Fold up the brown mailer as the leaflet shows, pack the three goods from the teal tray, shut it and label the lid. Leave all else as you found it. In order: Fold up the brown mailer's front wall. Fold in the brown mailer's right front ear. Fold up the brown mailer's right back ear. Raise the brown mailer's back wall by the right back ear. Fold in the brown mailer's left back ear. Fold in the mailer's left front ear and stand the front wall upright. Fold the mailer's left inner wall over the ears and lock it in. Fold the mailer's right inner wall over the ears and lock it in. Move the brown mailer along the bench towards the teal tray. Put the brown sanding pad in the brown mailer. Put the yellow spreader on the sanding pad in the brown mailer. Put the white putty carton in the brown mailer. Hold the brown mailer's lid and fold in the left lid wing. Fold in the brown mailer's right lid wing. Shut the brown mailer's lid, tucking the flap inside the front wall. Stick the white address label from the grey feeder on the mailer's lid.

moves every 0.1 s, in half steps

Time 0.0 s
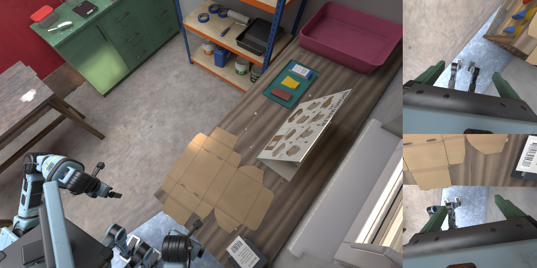C565 R462716230500600501589501454110e454681156 L366725283500600500589500454110e296690310

hold
hold
B501502498
B502504496
B503506493
B503507491
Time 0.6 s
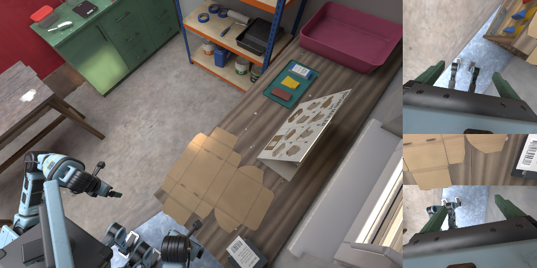C565 R461716230500600501588501452110e453681156 L366725284500600500588500452110e296690311

B504509489
B505511488
B507513486
B508514484
B508516481
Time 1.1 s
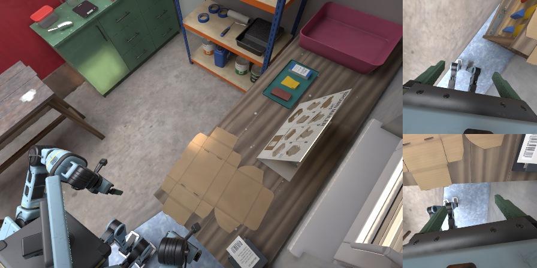C565 R459716228500600501585501448110e447681155 L367725287500600500585500448110e299690318

B508518479
B509519478
B511521476
B512522474
B512524472
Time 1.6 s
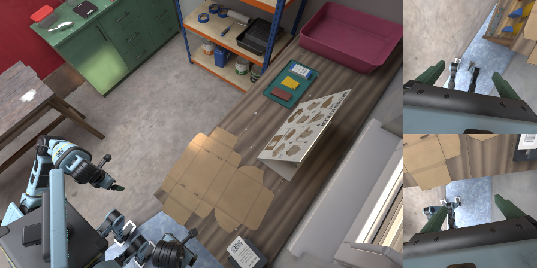C565 R456716226500600501581501441110e437681154 L369725292500600500581500441110e304690329

B513525471
B514527469
B514528468
B515529466
B516530465
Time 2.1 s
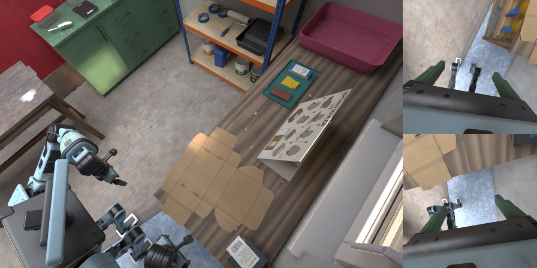C565 R449716223500600501572501431110e423681154 L372725300500600500572500431110e312690344

B516531463
B517533462
B517534461
B518535460
B519535459
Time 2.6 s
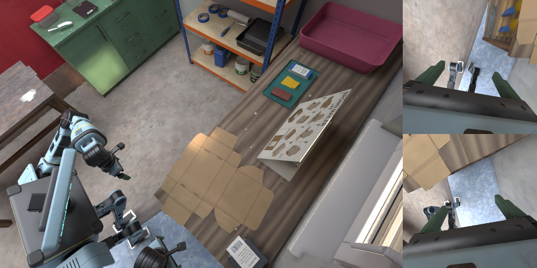C565 R442716221500600501561501421110e406681156 L377725308500600500561500421110e324690361

B519536458
B519537457
B520537456
B520537456
B520538455
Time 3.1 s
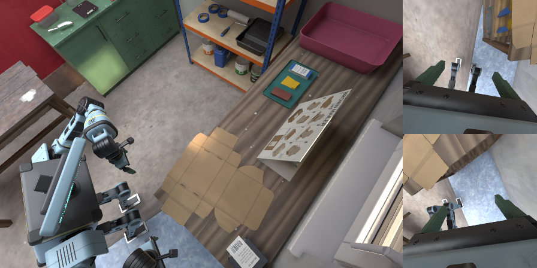C565 R434716219500600501547501412110e388681162 L385725317500600500547500412110e341690377

B520539455
B521539454
B521539454
B521540454
B521539454
